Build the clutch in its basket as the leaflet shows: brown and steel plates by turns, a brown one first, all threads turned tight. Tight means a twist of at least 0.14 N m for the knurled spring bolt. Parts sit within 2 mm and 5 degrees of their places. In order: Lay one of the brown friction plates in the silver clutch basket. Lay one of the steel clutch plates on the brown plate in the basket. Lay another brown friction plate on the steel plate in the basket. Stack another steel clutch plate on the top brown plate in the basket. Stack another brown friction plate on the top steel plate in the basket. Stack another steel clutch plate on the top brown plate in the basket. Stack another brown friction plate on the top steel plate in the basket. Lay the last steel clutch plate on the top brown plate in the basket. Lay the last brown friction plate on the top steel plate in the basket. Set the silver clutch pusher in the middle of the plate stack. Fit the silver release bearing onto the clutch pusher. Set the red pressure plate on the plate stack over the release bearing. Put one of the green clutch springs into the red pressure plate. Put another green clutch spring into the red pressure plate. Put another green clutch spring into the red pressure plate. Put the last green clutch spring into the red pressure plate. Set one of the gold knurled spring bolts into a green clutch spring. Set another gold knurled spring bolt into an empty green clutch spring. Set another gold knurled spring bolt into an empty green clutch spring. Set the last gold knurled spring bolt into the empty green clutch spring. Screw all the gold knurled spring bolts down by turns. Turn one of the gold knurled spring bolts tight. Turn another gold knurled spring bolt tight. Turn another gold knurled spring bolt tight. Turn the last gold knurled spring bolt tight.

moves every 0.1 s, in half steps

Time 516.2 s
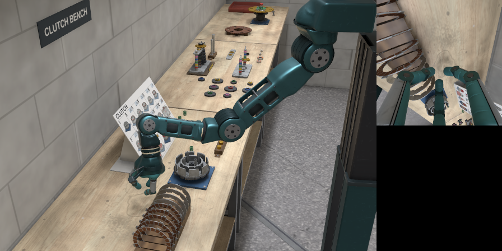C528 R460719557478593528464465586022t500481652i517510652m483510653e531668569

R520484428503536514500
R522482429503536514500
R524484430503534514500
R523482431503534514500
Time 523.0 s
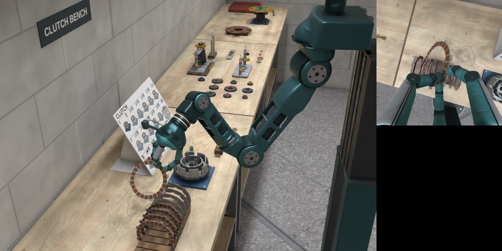C528 R473694556457590496548527584013t500499647i519511653m481511654e549697577

R548520607477502507500
R550524603478504505500
R551530602476506504500
R552534600475508503500
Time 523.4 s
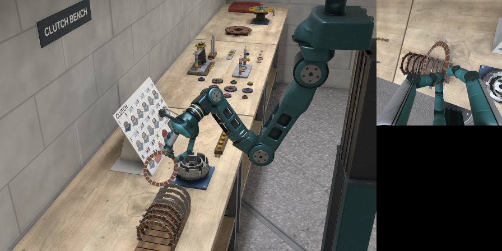C528 R483699577452586482548543577013t500499647i519511653m481511654e564704589

R551540599473510502500
R548544600472514503500
R545546600473514504500
R543548599475514503500
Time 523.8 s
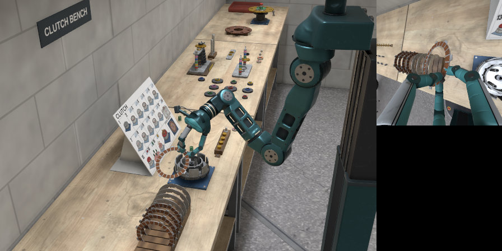C528 R493707598448580470553558562013t500499647i519511653m481511654e577707594

R541550600475516505500
R541552600477516507500
R543552599478516508500
R544548597480516509500
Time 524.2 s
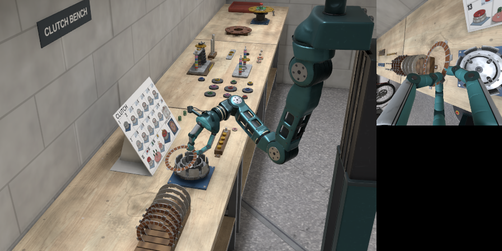C528 R501717618441571462555570545013t500499647i519511653m481511654e582708597

R548546592482516513500
R548542585484516514500
R541532569488512511500
R531522548493510507500
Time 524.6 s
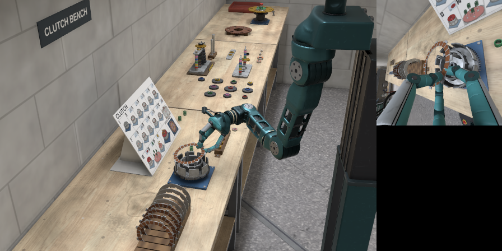C528 R510725635431560461552580530013t500499647i519511653m481511654e585707602

R515510524498506503500
R505504508
R500500500500500500500
hold
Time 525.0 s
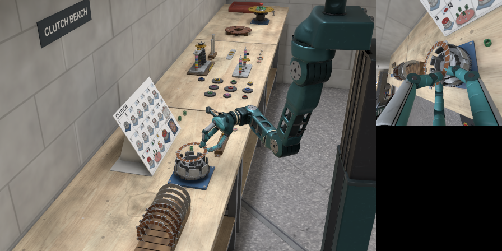C528 R512727639428559462552581528013t500499647i519511653m481511654e586707604

hold
hold
hold
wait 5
R496512502501498498500
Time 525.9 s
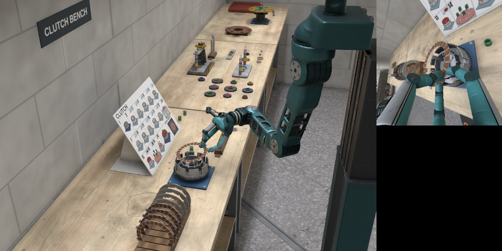C528 R512727639429559462552581528013t500499647i519511653m481511654e586707604

R493526503501496498500
R496534502
R499532502500498500500
R500524500
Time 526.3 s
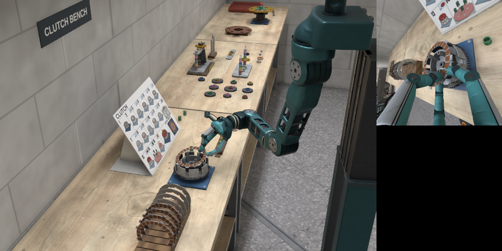C528 R511733639430559460552581529013t500499647i519511653m481511654e585706606

R500514500
R501508498
hold
hold
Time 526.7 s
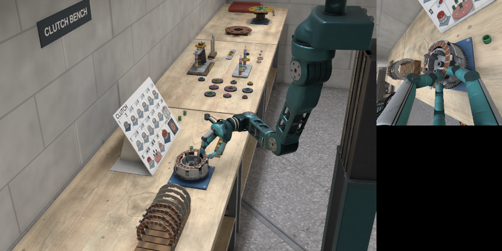C528 R511735639430559460552581529013t500499647i519511653m481511654e584706606

hold
R500498500t500514490i496498499m504498499
Rt500505497i499499500m501499500
R502496501t500499500i501500500m499500500
R503496502501500498500i501501500m499501500
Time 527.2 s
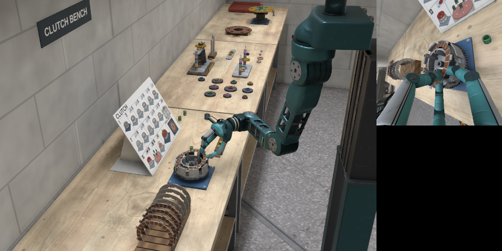C528 R512734639430559460552581529016t500496648i519511654m480511654e584706606

R507498504504500493500t500500499i502501500m498501500
R510500506509500487500t500500499i502501500m498501500
R515500507512500477500i502501499m498501499
R516500508516500472500t500500499
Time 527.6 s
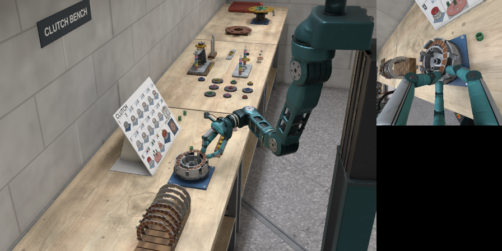C528 R513735640436567464559574533020t500496647i522512654m478513654e585706605

R515504507515500474500t500493501i499500499m501499499
R510512506510498480500t500489504i497498500m503498500
R505522503505498489500t500489504i495497499m505497499
R502528501t500493503
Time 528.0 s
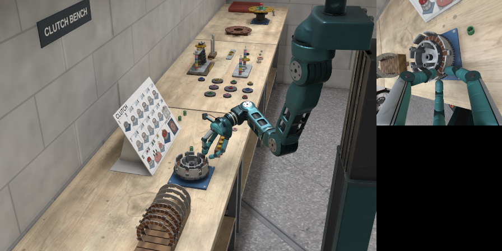C528 R516737642446578469568562539023t500486650i519511653m481511653e584706605

R502522501t500496502
R502512501t500497501
hold
hold
R500500500
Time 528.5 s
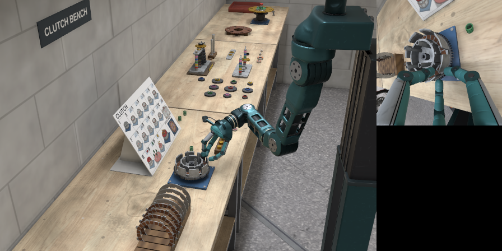C528 R516740642447579469568562539023t500481652i517510652m483510652e584706605

hold
hold
R504476498
R506456490502502501500
R499454457502506501500
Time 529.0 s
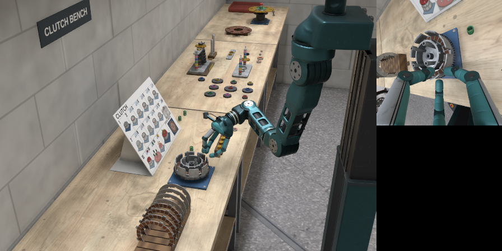C528 R517735641446579470568562539023t500481652i517510652m483510652e585706604

R487468416501510503500
R474480393501510503500
R467486389501510503500
R463488391498510503500
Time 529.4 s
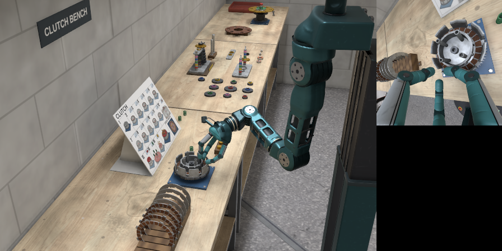C528 R512731619443578475570562534023t500481652i517510652m483510652e590710587

R463486391498510503500
R465486392498510503500
R468486391498510503500
R469486390498506506500
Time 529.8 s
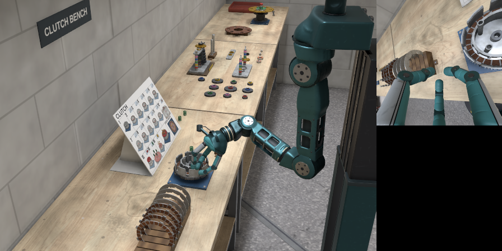C528 R505728597440577478572564528023t500481652i517510652m483510652e601710575

R470484391498504506500
R471486393498502506500
R473488402497498508500
R477490421499496509500
